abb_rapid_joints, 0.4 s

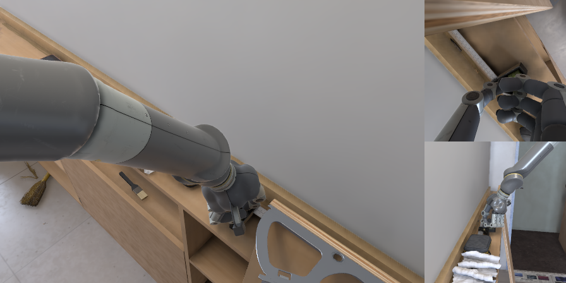R joints -62 40 25 106 -61 17 -109, 153 659 39, 5 47 -88, -56 -72 -41, 0, tips 0 10 172, 30 14 132, 0 15 132, -30 14 132. Torso joints 851. Camera 433 315 683, -54 45 -71, 64 77 0
MoveAbsJ [-61.5,39.8,25.1,105.7,-61.4,17.2,-109.0], vmax, fine, tool0;
g_MoveTo 0.0;
Set_thumb [0.0,9.7,172.5];
Set_index [30.3,14.3,132.5];
Set_middle [0.0,14.7,132.2];
Set_ring [-30.3,14.4,132.3];
Set_torso [851.2];

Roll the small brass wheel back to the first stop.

MoveAbsJ [-73.3,39.9,19.8,101.0,-66.7,32.3,-109.9], vmax, fine, tool0;
Set_thumb [0.0,1.7,175.2];
Set_index [30.3,13.8,132.1];
Set_middle [0.0,14.6,132.0];
Set_ring [-30.3,14.1,133.1];
